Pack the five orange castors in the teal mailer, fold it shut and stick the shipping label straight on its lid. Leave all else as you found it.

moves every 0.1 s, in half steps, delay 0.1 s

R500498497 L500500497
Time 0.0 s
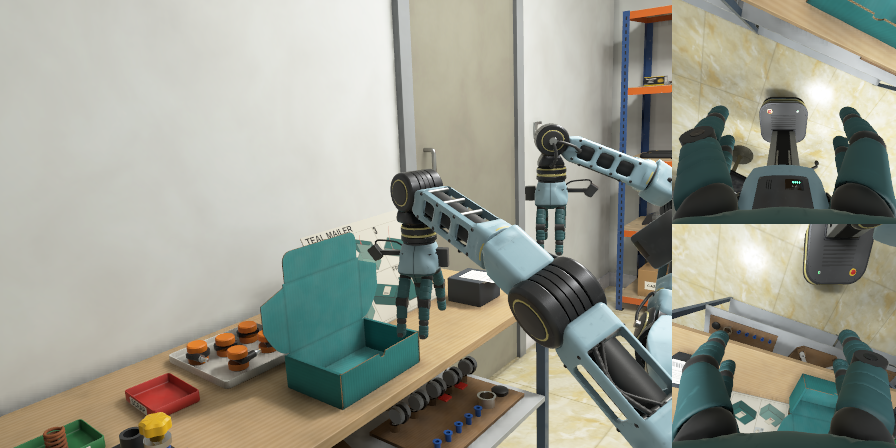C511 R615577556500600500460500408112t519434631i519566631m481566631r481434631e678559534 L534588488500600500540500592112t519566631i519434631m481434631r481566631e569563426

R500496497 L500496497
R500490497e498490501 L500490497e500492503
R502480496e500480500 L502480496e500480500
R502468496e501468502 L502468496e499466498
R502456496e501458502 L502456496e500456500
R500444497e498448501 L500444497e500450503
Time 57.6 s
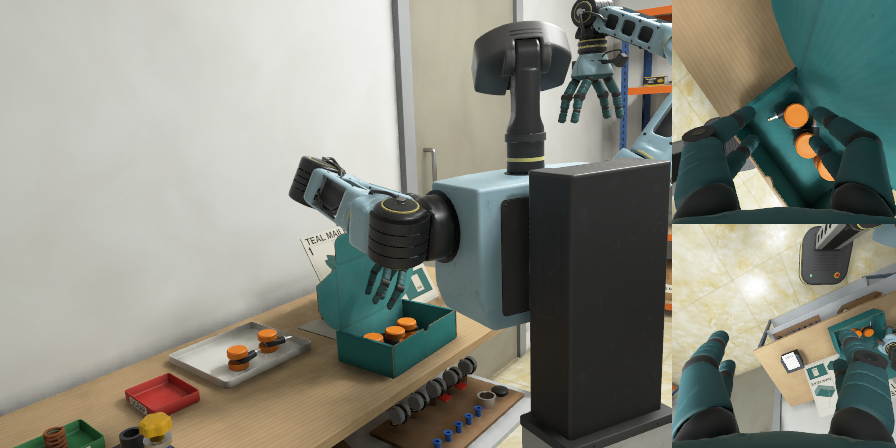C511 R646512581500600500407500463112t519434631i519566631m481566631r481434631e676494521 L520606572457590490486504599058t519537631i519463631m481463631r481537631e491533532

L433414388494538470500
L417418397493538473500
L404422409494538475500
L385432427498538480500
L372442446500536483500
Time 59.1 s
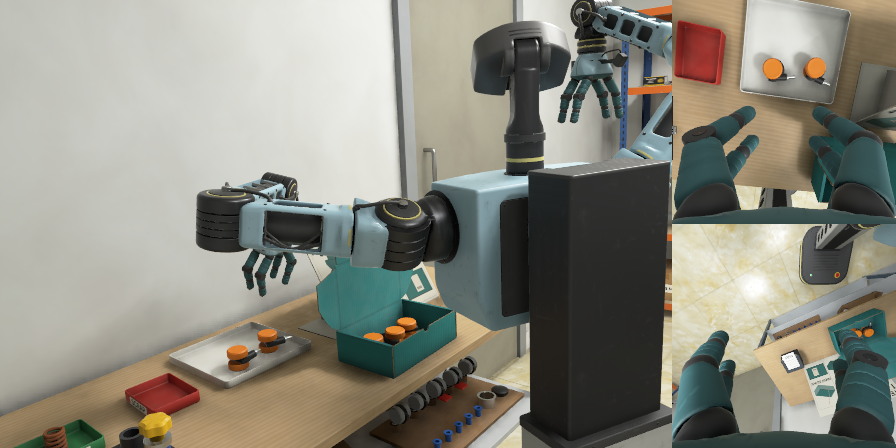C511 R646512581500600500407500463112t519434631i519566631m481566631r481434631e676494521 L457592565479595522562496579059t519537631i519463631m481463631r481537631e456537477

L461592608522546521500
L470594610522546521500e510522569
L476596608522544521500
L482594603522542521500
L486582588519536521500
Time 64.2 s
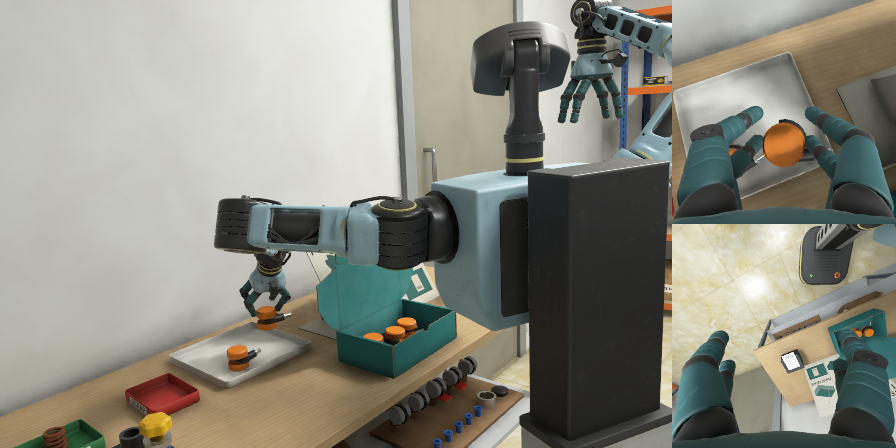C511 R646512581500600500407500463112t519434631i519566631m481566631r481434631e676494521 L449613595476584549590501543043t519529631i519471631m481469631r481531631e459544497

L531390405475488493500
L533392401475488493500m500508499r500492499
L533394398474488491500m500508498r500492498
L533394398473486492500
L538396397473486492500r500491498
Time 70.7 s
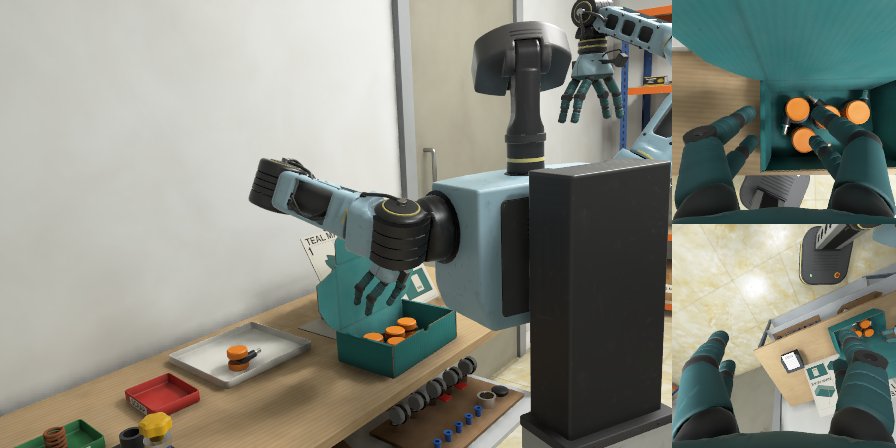C511 R646512581500600500407500463112t519434631i519566631m481566631r481434631e676494521 L515606566465588533570501572058t519537631i519463631m481462631r481537631e473531517

L406402446478494483500
L403404446478494483500
L400408448480494485500
L392420454482494485500
L380434462485494489500
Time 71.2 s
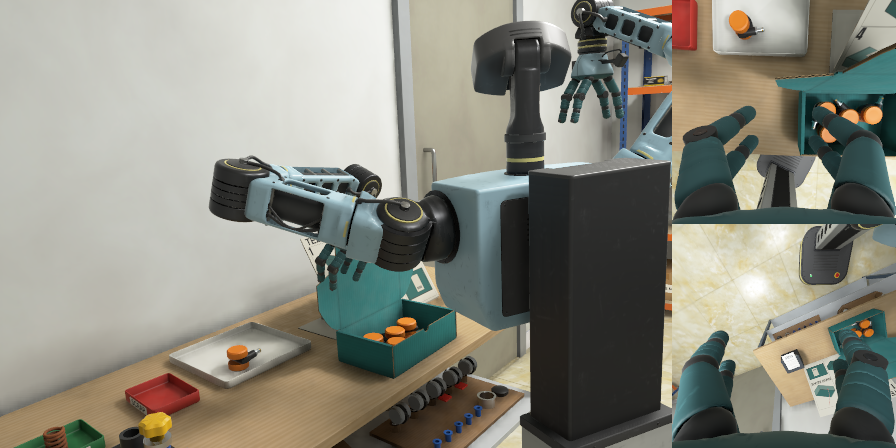C511 R646512581500600500407500463112t519434631i519566631m481566631r481434631e676494521 L496586556475595520567502574058t519537631i519463631m481462631r481537631e460527490

L369460477490494492500
L364486491493494497500
L365516510500496503500
L370542523504496509500e494524475
L379562534509498513500
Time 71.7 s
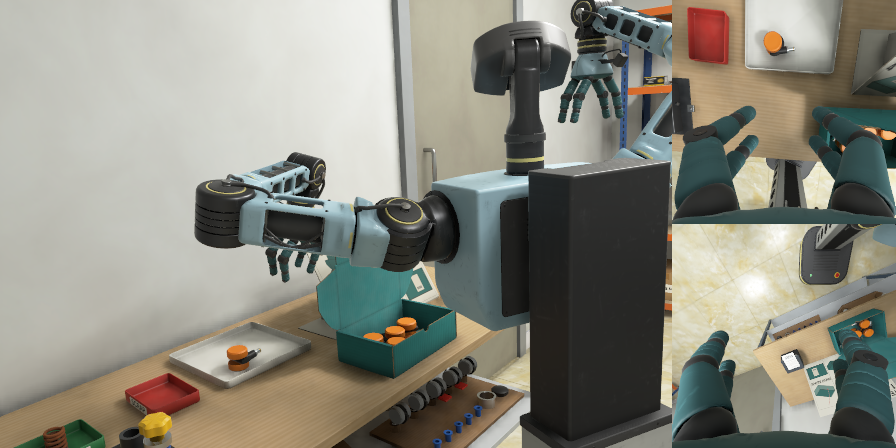C511 R646512581500600500407500463112t519434631i519566631m481566631r481434631e676494521 L471582553478597514565503576058t519537631i519463631m481462631r481537631e456534474

L388576542513498515500
L397586548517500517500
L404594551518500519500
L410598553518500519500
L417602556519502521500
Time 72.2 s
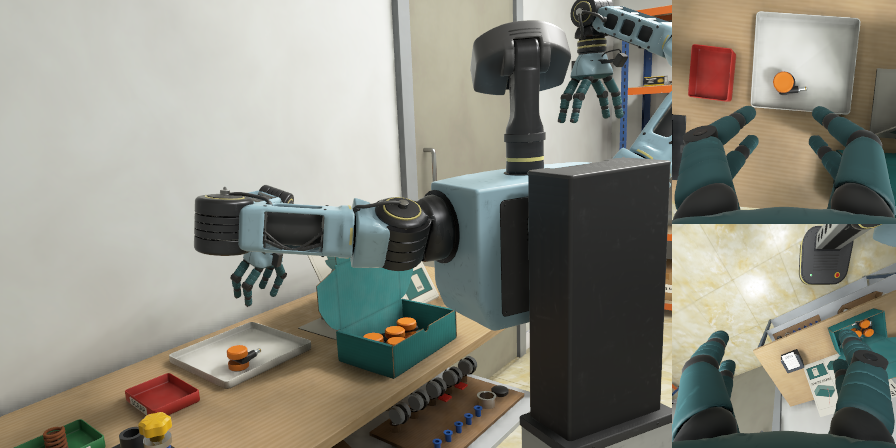C511 R646512581500600500407500463112t519434631i519566631m481566631r481434631e676494521 L449597563469592523564502577058t519537631i519463631m481462631r481537631e455538474

L423602557521502519500
L429600555521502519500e503520549
L439586545519502516500
L454568535514502512500
L472542520509502509500
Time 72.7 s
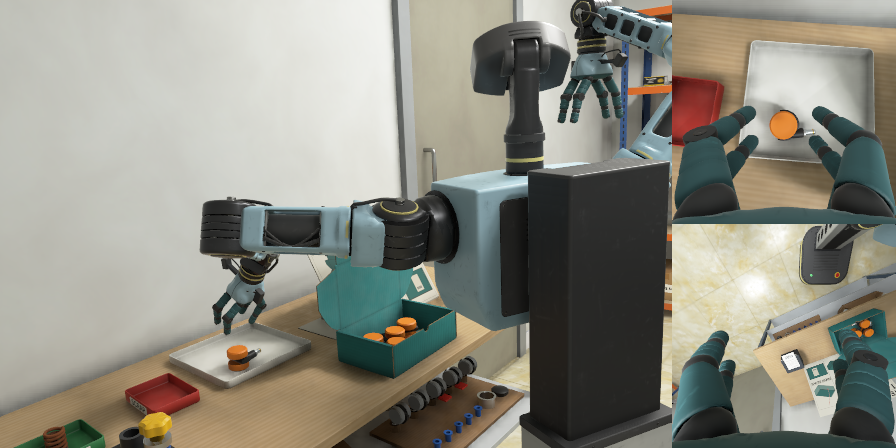C511 R646512581500600500407500463112t519434631i519566631m481566631r481434631e676494521 L434617574459585534564500577058t519537631i519463631m481462631r481537631e455542483

hold
L496508501
hold
hold
hold
hold
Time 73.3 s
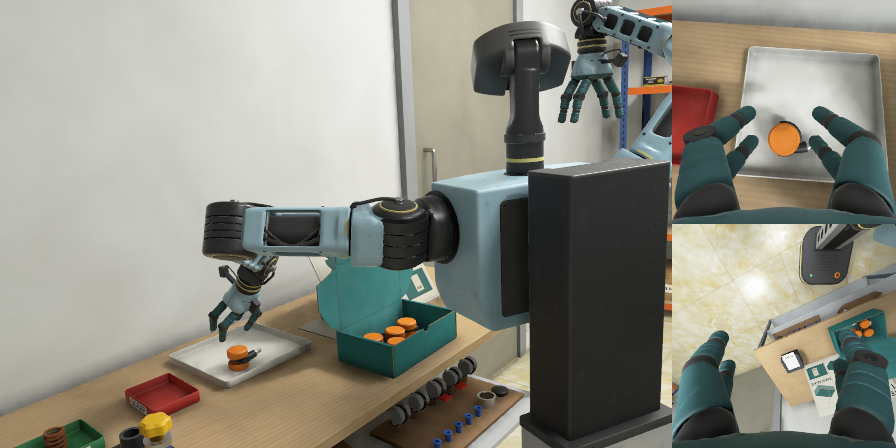C511 R646512581500600500407500463112t519434631i519566631m481566631r481434631e676494521 L431620576457583536565500576058t519537631i519463631m481462631r481537631e456544486

hold
L502498499
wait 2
L502518499
L502536499e500522510
L502550499502498499500
L502552499
L502544499
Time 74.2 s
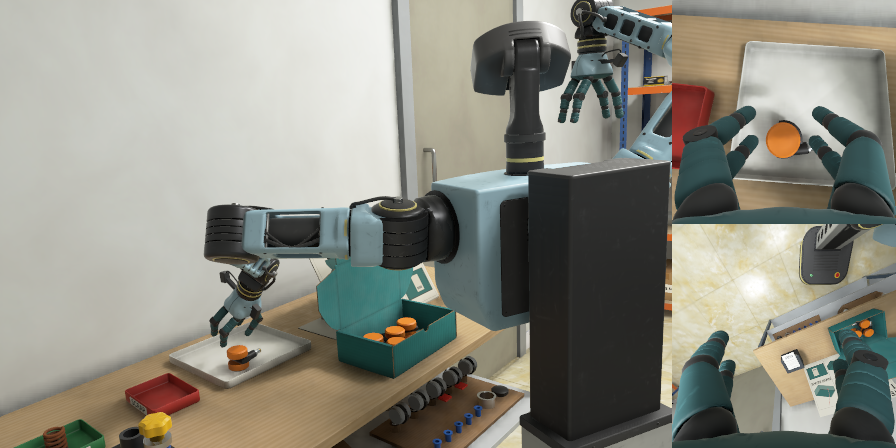C511 R646512581500600500407500463112t519434631i519566631m481566631r481434631e676494521 L431625576457583536565500576058t519537631i519463631m481462631r481537631e456546487

L502532499
L502520499
hold
L500504497
hold
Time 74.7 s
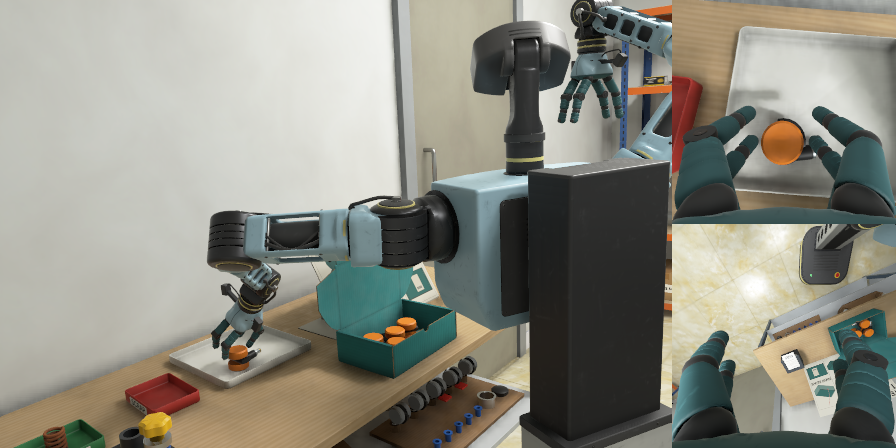C511 R646512581500600500407500463112t519434631i519566631m481566631r481434631e676494521 L431632576457583536564499577058t519537631i519463631m481462631r481537631e456549489

L500500497
Lt500495500i500505500m500505500r500495500
hold
Lt500495500i500505500m500505500r500495500
Lt500496500i500505500m500505500r500495500
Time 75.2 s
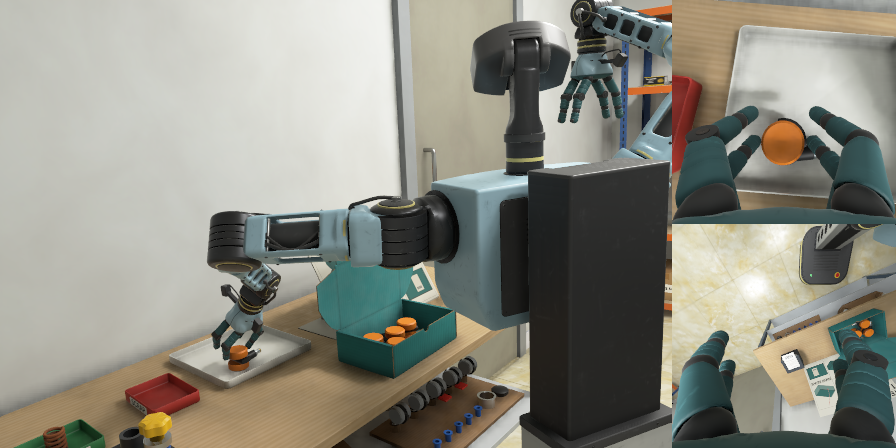C511 R646512581500600500407500463112t519434631i519566631m481566631r481434631e676494521 L431632576457583536564499577051t519533632i519466631m481466631r481534631e456549489

Lt500496499i500505499m500505499r500495499
Lt500490498i500515497m500515497r500485497
Lt500486496i500521494m500522494r500478494
Lt500502500i500498500m500502500r500499500
Li500491502
